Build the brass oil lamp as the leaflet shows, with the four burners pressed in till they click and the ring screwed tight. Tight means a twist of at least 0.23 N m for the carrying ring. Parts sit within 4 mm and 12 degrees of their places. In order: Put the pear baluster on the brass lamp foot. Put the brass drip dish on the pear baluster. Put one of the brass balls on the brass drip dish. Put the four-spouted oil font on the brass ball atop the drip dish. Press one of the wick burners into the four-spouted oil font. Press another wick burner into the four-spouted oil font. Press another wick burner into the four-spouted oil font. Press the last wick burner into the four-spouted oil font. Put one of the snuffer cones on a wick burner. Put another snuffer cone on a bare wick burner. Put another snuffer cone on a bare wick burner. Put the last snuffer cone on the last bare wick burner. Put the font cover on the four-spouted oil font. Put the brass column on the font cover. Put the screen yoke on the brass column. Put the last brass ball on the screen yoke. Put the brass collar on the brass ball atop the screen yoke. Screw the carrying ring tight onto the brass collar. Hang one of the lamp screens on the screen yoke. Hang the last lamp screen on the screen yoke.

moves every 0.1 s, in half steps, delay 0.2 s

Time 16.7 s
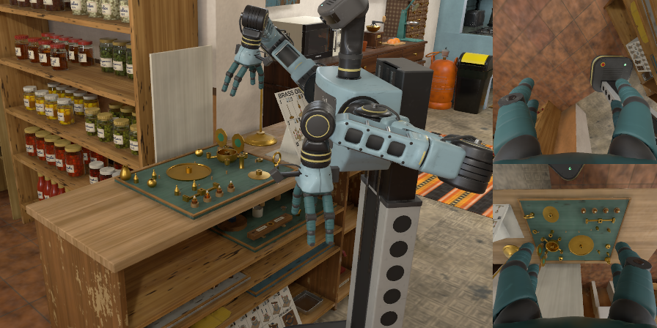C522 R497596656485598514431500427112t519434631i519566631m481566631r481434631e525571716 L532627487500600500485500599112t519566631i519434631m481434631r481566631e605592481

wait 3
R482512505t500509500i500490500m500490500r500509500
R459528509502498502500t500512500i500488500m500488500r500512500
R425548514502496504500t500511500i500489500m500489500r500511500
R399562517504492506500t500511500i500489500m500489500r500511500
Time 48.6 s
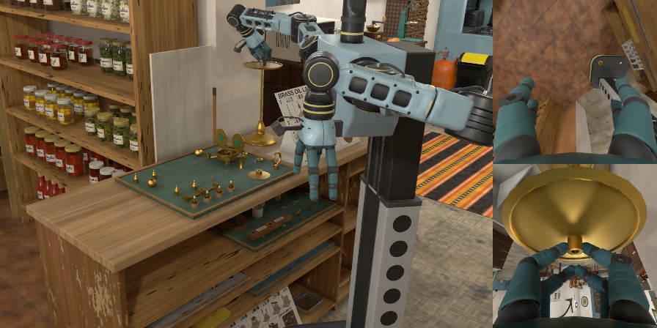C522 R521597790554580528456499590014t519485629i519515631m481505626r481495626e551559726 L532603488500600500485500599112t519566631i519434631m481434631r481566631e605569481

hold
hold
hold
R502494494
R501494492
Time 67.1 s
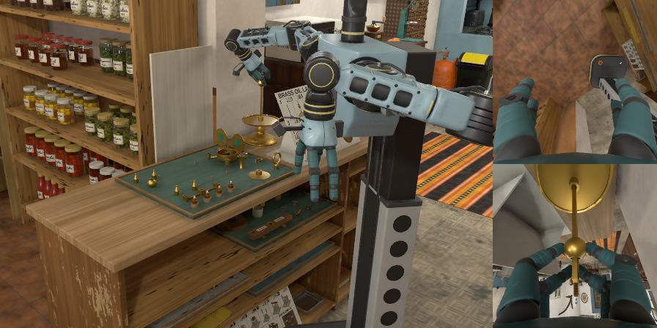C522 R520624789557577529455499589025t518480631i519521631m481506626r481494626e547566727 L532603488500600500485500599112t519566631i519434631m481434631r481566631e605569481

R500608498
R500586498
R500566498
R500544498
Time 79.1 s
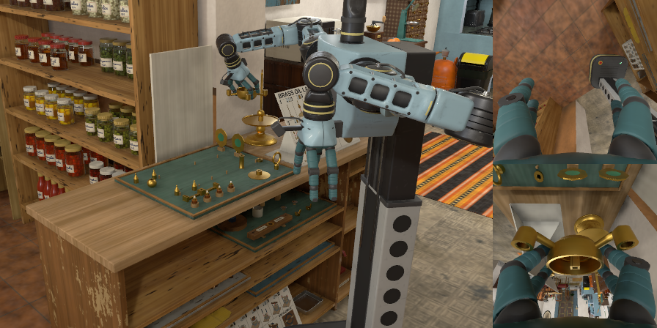C522 R504617746534586539425500567061t520462630i519539631m481542631r481458631e562560726 L532603488500600500485500599112t519566631i519434631m481434631r481566631e605569481

R565402594i502456485m502452484r502547485e548430472
R559402598i502456485m502452484r502547485
R550406605i502456485m502452484r502547485
R538414610502498500500i502456485m502452484r502547485
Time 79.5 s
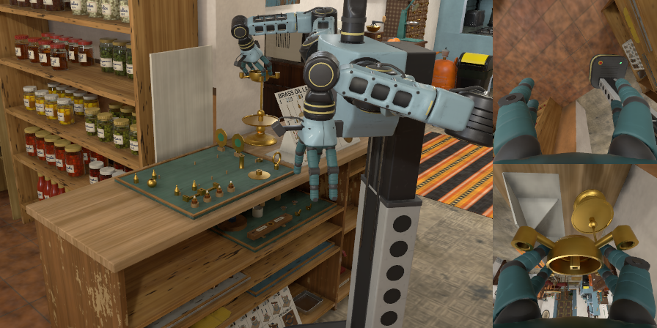C522 R514605759534586539425500566061t520462630i519539631m481542631r481458631e570551723 L532603488500600500485500599112t519566631i519434631m481434631r481566631e605569481

R516436607i502456485m502452484r502547485
R495460597i502456485m502452484r502547485
R479486572i502456485m502452484r502547485
R475502548i502456485m502452484r502547485
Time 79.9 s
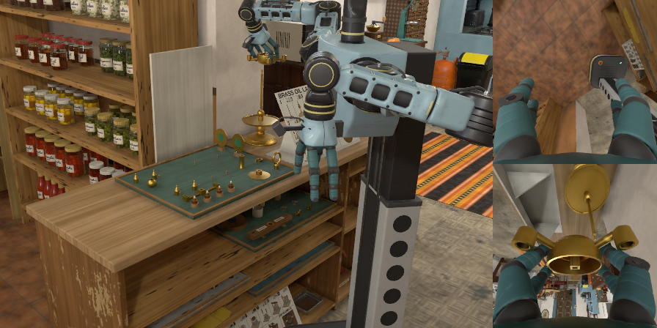C522 R521591779534586539425500566061t520462630i519539631m481542631r481458631e568548723 L532603488500600500485500599112t519566631i519434631m481434631r481566631e605569481

R482508523i502456485m502452484r502547485
Ri502456485m502452484r502547485
Ri502456485m502452484r502547485
Ri502456485m502452484r502547485
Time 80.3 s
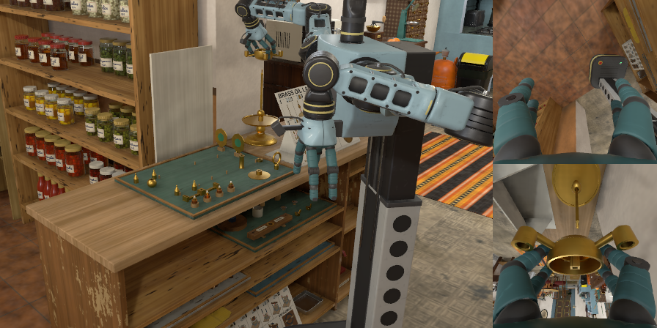C522 R517591787534586539425500566061t520462630i519539631m481542631r481458631e563550724 L532603488500600500485500599112t519566631i519434631m481434631r481566631e605569481

Ri502456485m502452484r502547485
Ri502456485m502452484r502547485
Ri502456485m502452484r502547485
Ri502456485m502452484r502547485
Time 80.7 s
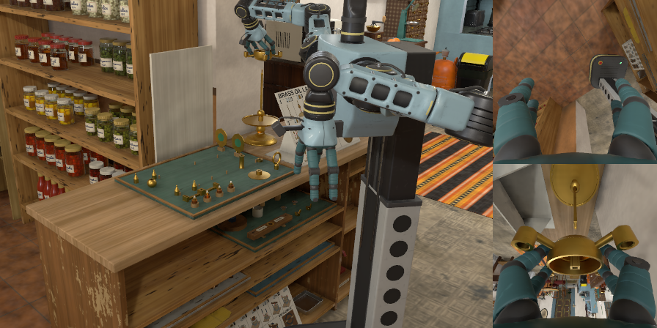C522 R517591787534585539425500566061t520462630i519539631m481542631r481458631e563550724 L532603488500600500485500599112t519566631i519434631m481434631r481566631e605569481

R500494494i502456485m502452484r502547485
Ri502456485m502452484r502547485
Ri502456485m502452484r502547485
Ri502456485m502452484r502547485
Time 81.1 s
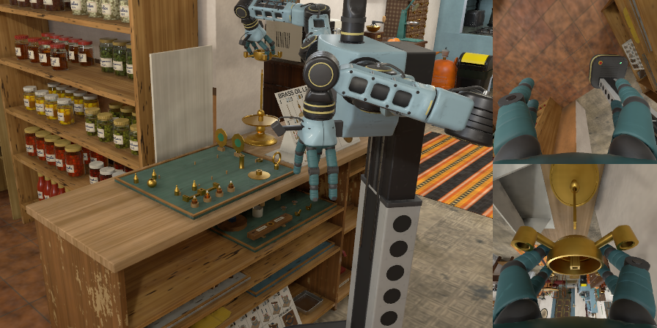C522 R517591787534585539425500566061t520462630i519539631m481542631r481458631e563550724 L532603488500600500485500599112t519566631i519434631m481434631r481566631e605569481

Ri502456485m502452484r502547485
Ri502456485m502452484r502547485
Ri502456485m502452484r502547485
Ri502456485m502452484r502547485
Ri502456485m502452484r502547485
Ri502456485m502452484r502547485
Ri502456485m502452484r502547485
Rt498528494i502456485m502452484r502547485
R502506496500500502500i503456485m502452484r502547485
R502532494i503456485m503452484r503547485
R502546494498498502500i503456485m503452484r503547485
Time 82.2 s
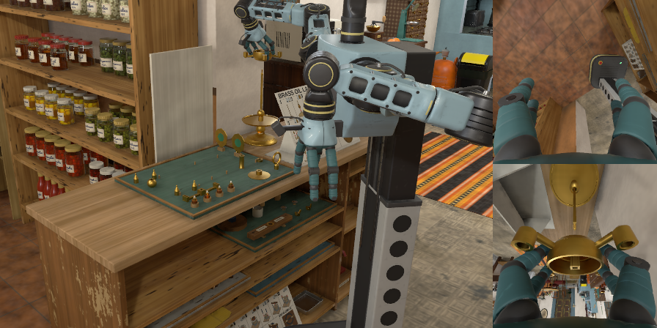C522 R517592787534585539425500566061t519462630i519539631m481542631r481458631e562550724 L532603488500600500485500599112t519566631i519434631m481434631r481566631e605569481

R502542494t499529494i503456485m503452484r503547485
R500526496i503456485m503452484r503547485
R502514496i503456485m503452484r503547485
R502510496i503456485m503452484r503547485
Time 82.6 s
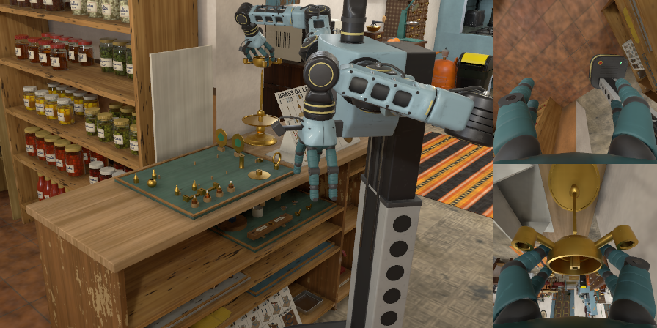C522 R517599787533586539424499565061t519462630i519539631m481542631r481458631e563551725 L532603488500600500485500599112t519566631i519434631m481434631r481566631e605569481

R502508496i503456485m503452484r503547485
R502506496i503456485m503452484r503547485
Ri503456485m503452484r503547485
Ri503456485m503452484r503547485
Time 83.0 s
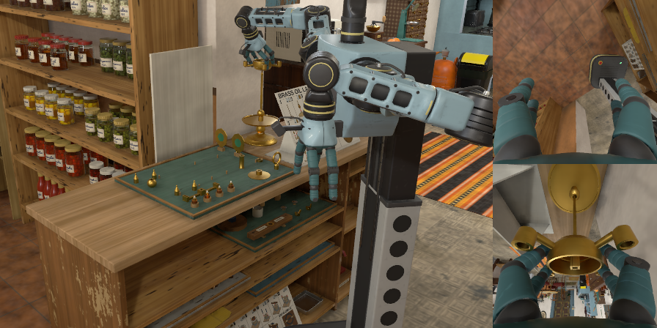C522 R517602787533586539424500565061t519462630i519539631m481542631r481458631e563552725 L532603488500600500485500599112t519566631i519434631m481434631r481566631e605569481

Ri503456485m503452484r503547485
Ri503456485m503452484r503547485
Ri503456485m503452484r503547485
Ri503456485m503452484r503547485
Ri503456485m503452484r503547485
R502496496i503456485m503452484r503547485
R502504496i503456485m503452484r503547485
R502516496i503456485m503452484r503547485
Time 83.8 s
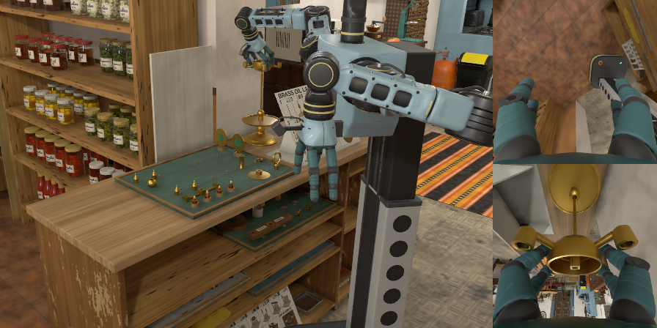C522 R517602787533586539424499565061t519462630i519539631m481542631r481458631e563552725 L532603488500600500485500599112t519566631i519434631m481434631r481566631e605569481

R502532496i503456485m503452484r503547485
R502546496i503456485m503452484r503547485
R502568496i503456485m503452484r503547485
R502588496i503456485m503452484r503547485
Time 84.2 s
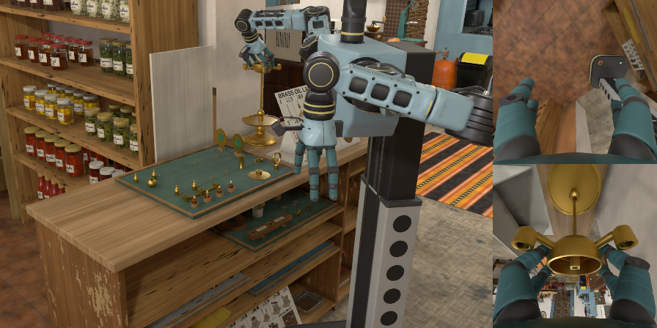C522 R517606787533586539424499565061t519462630i519539631m481542631r481458631e563553725 L532603488500600500485500599112t519566631i519434631m481434631r481566631e605569481

R502608496i503456485m503452484r503547485
R502616496i503456485m503452484r503547485
R502616496i503456485m503452484r503547485
R502606496i503456485m503452484r503547485
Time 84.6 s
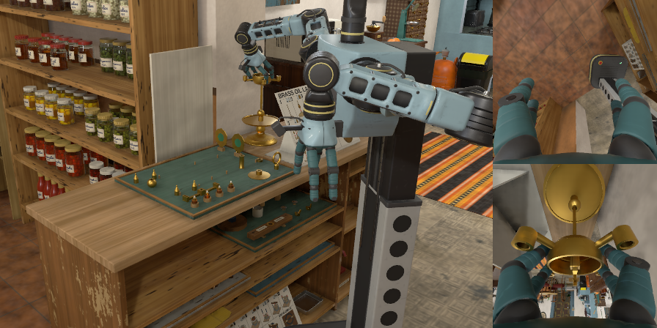C522 R516621787533586539424500565061t519462630i519539631m481542631r481458631e560556726 L532603488500600500485500599112t519566631i519434631m481434631r481566631e605569481

R502586496i503456485m503452484r503547485
R502564496i503456485m503452484r503547485
R502542496i503456485m503452484r503547485
R502526496i503456485m503452484r503547485
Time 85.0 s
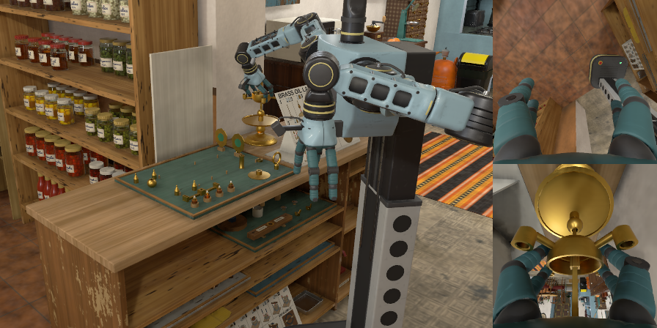C522 R516638787533586539424500565061t519462631i519539631m481542631r481458631e557559727 L532603488500600500485500599112t519566631i519434631m481434631r481566631e605569481

R502512496i503456485m503452484r503547485
Ri503456485m503452484r503547485
Ri503456485m503452484r503547485
Ri503456485m503452484r503547485
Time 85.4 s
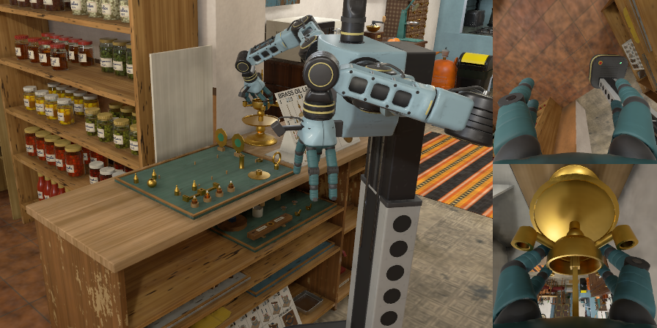C522 R516644787533586539424500565061t519462631i519539631m481542631r481458631e554561727 L532603488500600500485500599112t519566631i519434631m481434631r481566631e605569481

Ri503456485m503452484r503547485
Ri503456485m503452484r503547485
R502496498t499516498i502474495m502472495r502528495
Rt500502500i500498500m500497500r500503500
Rt500498500i500502500m500502500r500498500
Rt500496500i500504500m500503500r500496500
Rt500490500i500509500m500508500r500492500
R500496498t499483500i500516500m500516500r500485500
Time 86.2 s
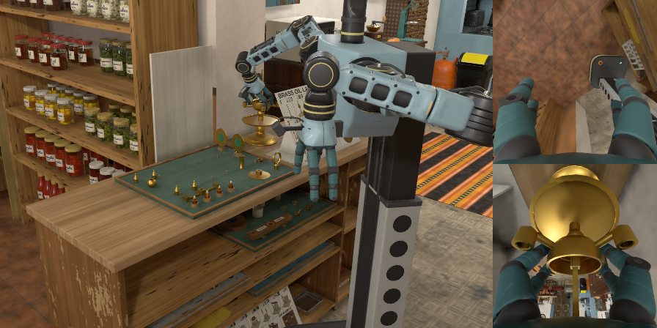C522 R517644787533586539424499565066t519459631i519542631m481545631r481456631e554561727 L532603488500600500485500599112t519566631i519434631m481434631r481566631e605569481

Rt499488500i500512500m500512500r500490500
Rt500495500i500506499m500504499r500496499
Rm500498499
Rr500501500
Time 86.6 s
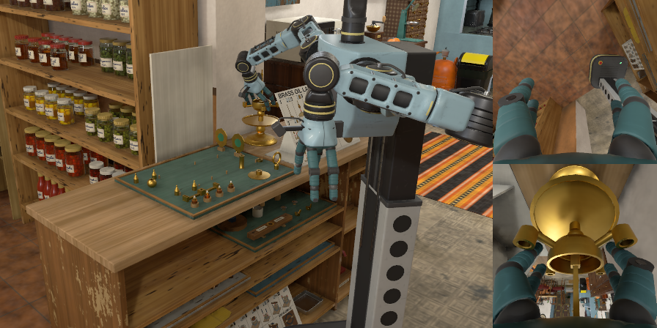C522 R516644787533586539424499565094t519444631i519555632m481558632r481444631e554561727 L532603487500600500485500599112t519566631i519434631m481434631r481566631e605569481

R502498498m500499500
R502496498
R497486492
R489468485
R482448475
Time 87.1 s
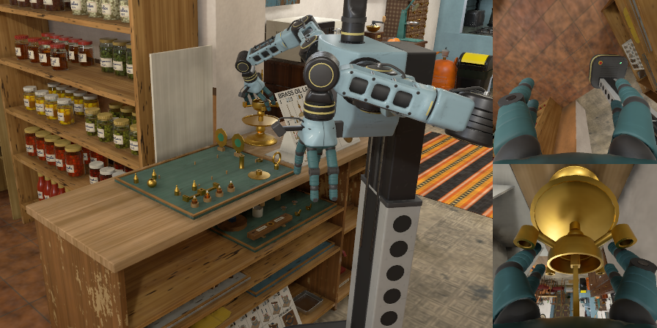C522 R516644787533586539424499565094t519445631i519555631m481555631r481445631e555561727 L532603487500600500485500599112t519566631i519434631m481434631r481566631e605569481

R476432468
R475428466
R478438472
R484456479
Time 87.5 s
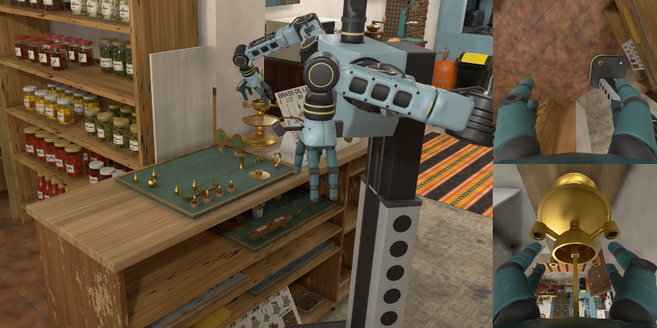C522 R513634782532586539424499565094t519445631i519555631m481555631r481445631e557559727 L532603487500600500485500599112t519566631i519434631m481434631r481566631e605569481

R491476489
hold
hold
hold
